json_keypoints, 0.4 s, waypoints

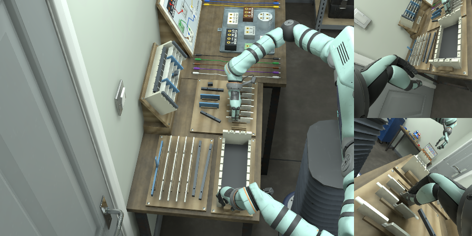R 481 -156 30, 0 19 -98, 0 98 19, 0, tips 13 35 104, 18 43 106, 4 44 105. L 478 347 189, 0 0 -100, -77 64 0, 18, tips 13 -24 105, 18 -54 105, 4 -55 105. Base. Camera 462 1104 1523, 13 -63 -76, -99 -14 -6
{"right": {"points": [481.1, -179.3, 147.9, 481.1, -165.8, 28.3, 481.2, -146.1, 32.1], "thumb": [13.1, 35.0, 103.9], "index": [17.7, 43.4, 105.8], "middle": [4.0, 44.3, 104.7]}, "left": {"points": [478.4, 347.1, 308.9, 464.0, 358.9, 188.8, 492.8, 334.7, 188.9], "thumb": [12.8, -24.4, 104.6], "index": [17.8, -54.4, 105.5], "middle": [3.5, -54.8, 105.5]}, "base": [0.0, 0.0, 0.000]}

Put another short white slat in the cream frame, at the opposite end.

{"right": {"points": [481.0, -179.0, 166.3, 481.1, -165.7, 46.6, 481.1, -145.6, 50.6], "thumb": [20.1, 74.3, 75.4], "index": [13.6, 12.2, 85.8], "middle": [4.1, 29.6, 95.8]}, "left": {"points": [478.3, 346.9, 309.0, 463.7, 358.8, 189.0, 492.9, 334.4, 189.1], "thumb": [12.9, -24.0, 104.7], "index": [17.7, -54.7, 105.5], "middle": [3.5, -55.0, 105.6]}}
